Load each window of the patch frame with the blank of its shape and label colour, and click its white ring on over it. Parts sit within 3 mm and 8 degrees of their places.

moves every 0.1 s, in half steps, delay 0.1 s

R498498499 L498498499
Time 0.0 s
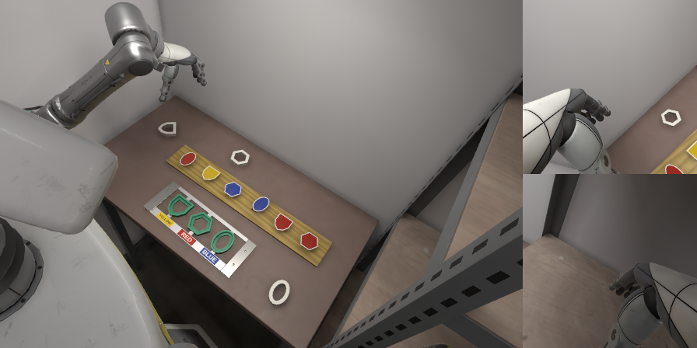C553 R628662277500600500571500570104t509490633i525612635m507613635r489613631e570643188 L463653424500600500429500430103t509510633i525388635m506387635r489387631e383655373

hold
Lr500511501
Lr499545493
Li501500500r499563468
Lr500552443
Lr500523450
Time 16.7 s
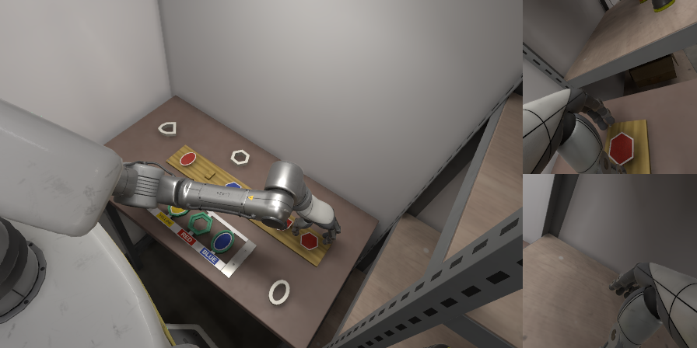C553 R628662277500600500571500570104t509490633i525612635m507613635r489613631e570643187 L554703344499600500401499511063t512489634i526409635m507409635r489457571e444671356

hold
L499516502501500498500t500498500i500504500m500503500
L500532500t500499500i500501500m500501500
L500536500r500500499
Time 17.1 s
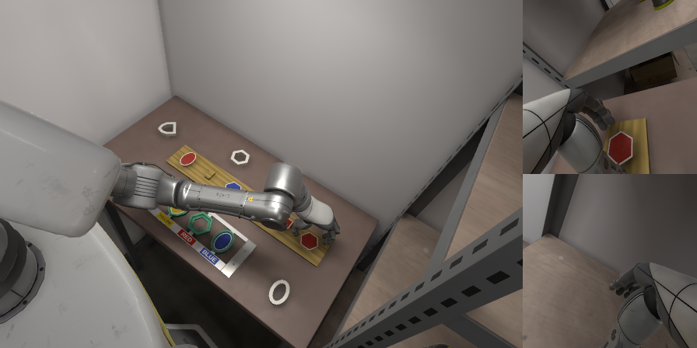C553 R628662277500600500571500570104t509490633i525612635m507613635r489613631e570643187 L554704344500600500401500510062t512489634i526410635m507410635r489457571e443671355

L498528499t500499500i500501500m500502500r499500500
L498514499m500501500r499500500
Lr500500499
L497498500t500498500m500501500r501500500
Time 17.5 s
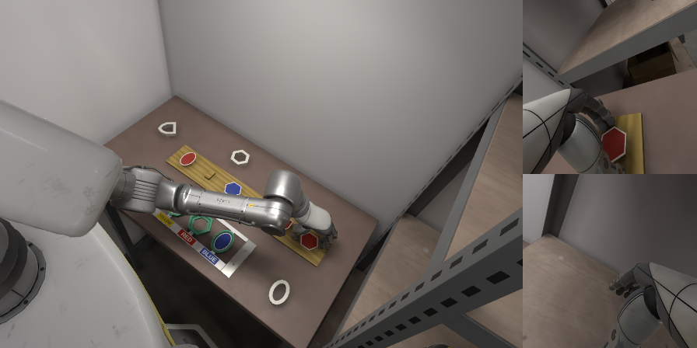C553 R628662277500600500571500570104t509490633i525612635m507613635r489613631e570643188 L554710344500600500401500511059t512488634i526412635m507412635r489457571e443672354

Lt500499500
Li500502500m500502500r500500501
Lt501496500i500505500m500505500
Li500505500m500505500
Lt501496500i500505500m500505500
Lt501496500
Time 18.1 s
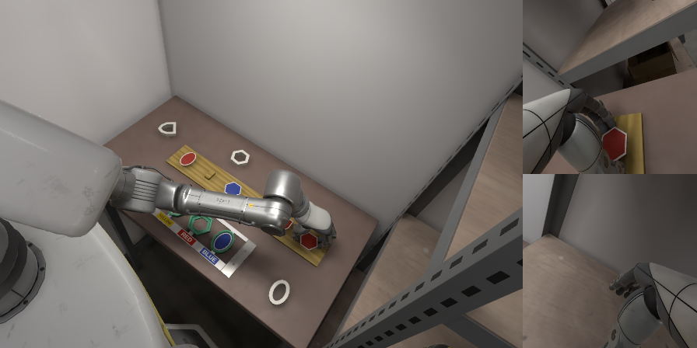C553 R628662277500600500571500570104t509490633i525612635m507613635r489613631e570643188 L554710344500600500401500510051t513484634i526416635m507417635r489457571e443672354

Lt500499500i500501500m500501500
L497496500r500500499
L497486500
L494474501t500498500i500501500m500502500
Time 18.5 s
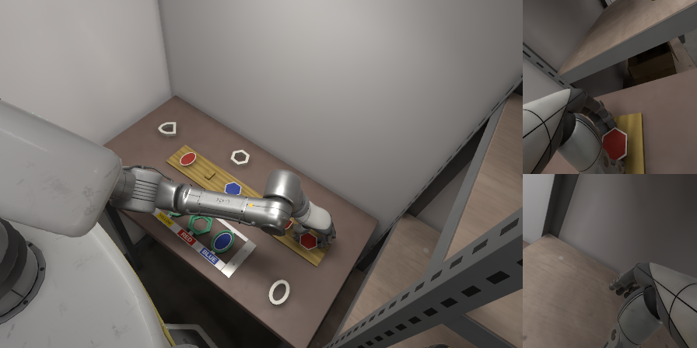C553 R628662277500600500571500570104t509490633i525612635m507613635r489613631e570643188 L554710344500600500401500510048t513483634i526418635m507418636r489457571e443672354

L479466502500494500500r500500499
L459466506500486500500
L435476508500480500500
L418488513500474500500
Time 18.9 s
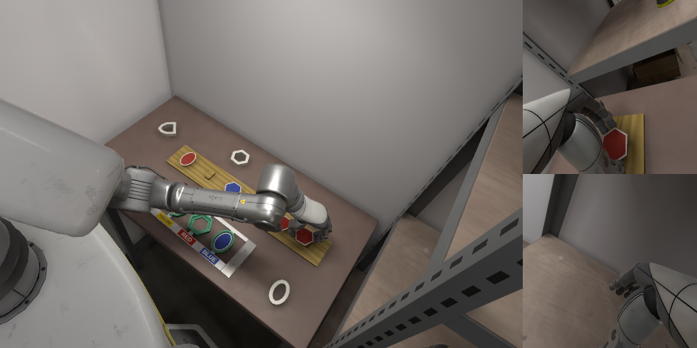C553 R628662277500600500571500570104t509490633i525612635m507613635r489613631e570643188 L548703345501600500400501504047t513483635i526419636m507419636r489457570e439673354

L408496513500468500500
L405500513499464502500
L405500513499464502500e422518465
L404500515502464501500
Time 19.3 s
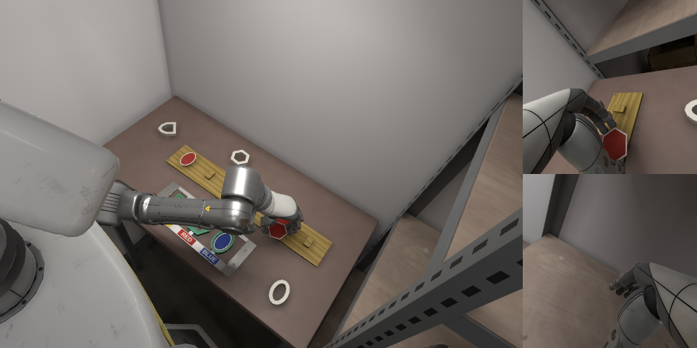C553 R628662277500600500571500570104t509490633i525612635m507613635r489613631e570643188 L529702348501600500402501479047t513483635i526419636m507419636r489457570e423679347

L404502515502464501500
L405502513500464503500
L405500513500464503500
L404500515500464503500
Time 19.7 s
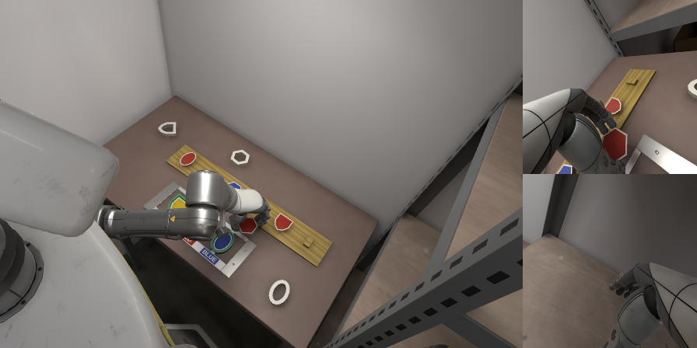C553 R628662277500600500571500570104t509490633i525612635m507613635r489613631e570643188 L509702351501600500411501454047t513483635i526419636m507419636r489457570e405681337

L404502515502464501500
L405502513500464500500
L413504512500466500500
L423510512500470503500e448490456
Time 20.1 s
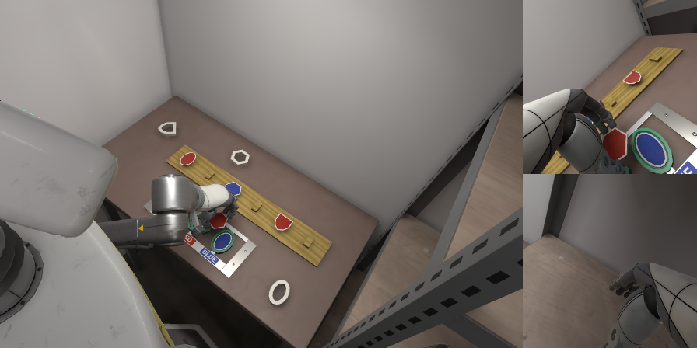C553 R628662277500600500571500570104t509490633i525612635m507613635r489613631e570643188 L489702354501600500427501432047t513483635i526419636m507419636r489457570e389681325

L443522508500476503500e461490465
L461530507502482501500e472494470
L479528502e487496481
L493522500
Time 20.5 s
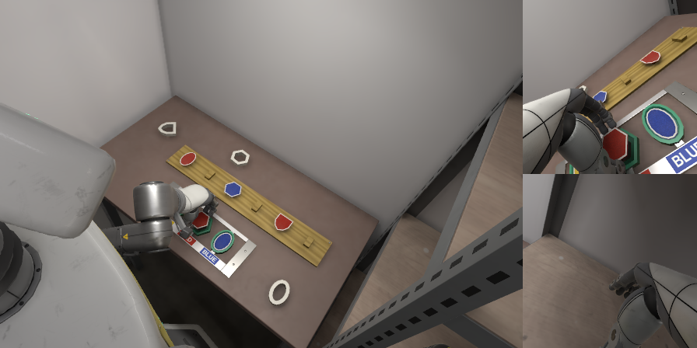C553 R628662277500600500571500570104t509490633i525612635m507613635r489613631e570643188 L479706356500600500438500422047t513483635i526419636m507419636r489457570e380679316

L497512500
hold
hold
hold
L502498501
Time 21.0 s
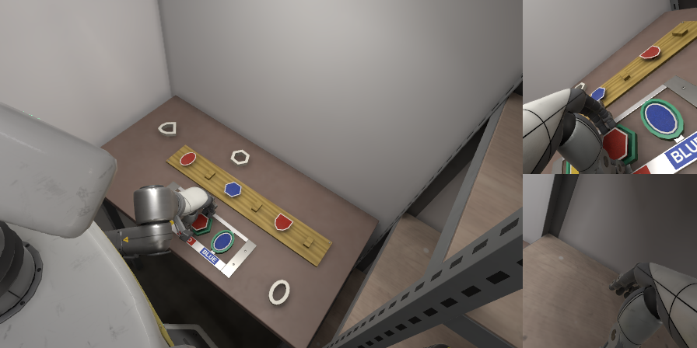C553 R628662277500600500571500570104t509490633i525612635m507613635r489613631e570643188 L478710356500600501438500421047t513483635i526419636m507419636r489457570e379678315

L503498502500502500500
hold
hold
hold
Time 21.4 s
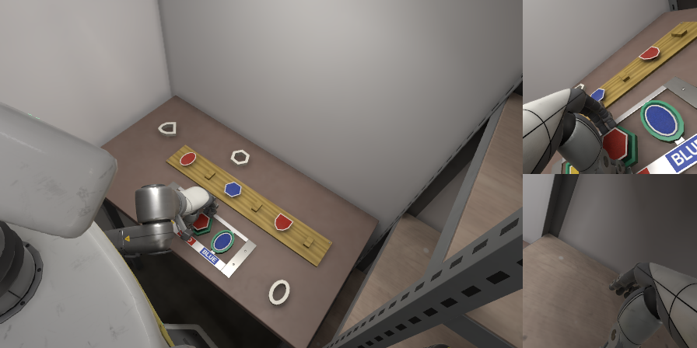C553 R628662277500600500571500570104t509490633i525612635m507613635r489613631e570643188 L479709356500600501438500422047t513483635i526419636m507419636r489457570e380679316

L498504499t500499500m500501500
L499506502t500499500m500501500
Lt500501500i500499500m500499500
L497498500
L498496499t500502500i500498500m500498500
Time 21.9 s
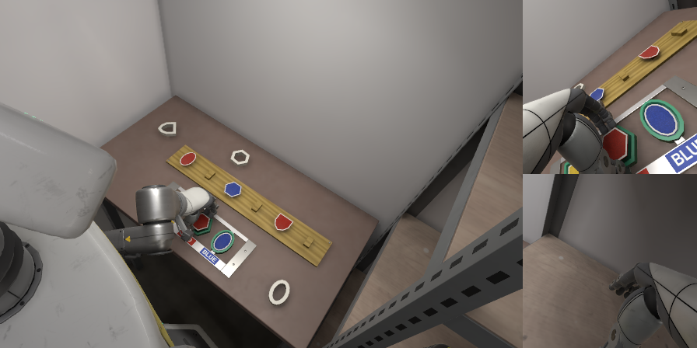C553 R628662277500600500571500570104t509490633i525612635m507613635r489613631e570643188 L479710356500600501438500422048t513483635i526419636m507419636r489457570e380679316

L498492499i500498500m500498500
L497484500t499504500i500494500m500494500r500500501
L496474499t499507500i500492500m500491500
L497460500t499506499i500493500r500500501
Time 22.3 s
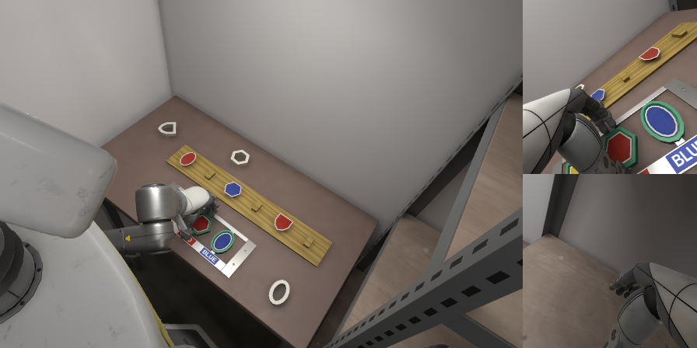C553 R628662277500600500571500570104t509490633i525612635m507613635r489613631e570643188 L479708356500600501438500422053t513485635i526415636m507416636r489457570e380679316

L497454500t500503499m500496499r500500501
L497468500
hold
hold
